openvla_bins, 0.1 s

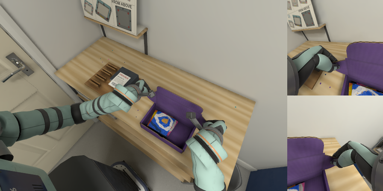R 232 103 504, -5 3 100, 98 -19 5, 0, tips 9 34 104, 15 42 104, 2 48 106. L 28 -12 592, 56 37 74, 16 83 -54, 0, tips 9 -34 104, 15 -42 104, 5 -47 106. Base. Camera 646, -6 -54 -84

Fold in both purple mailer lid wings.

124 130 128 131 133 134 0 128 128 128 128 128 128 128 128 128 128 133 126 129 126 120 0 128 128 128 128 128 128 128 128 128 128 128 128
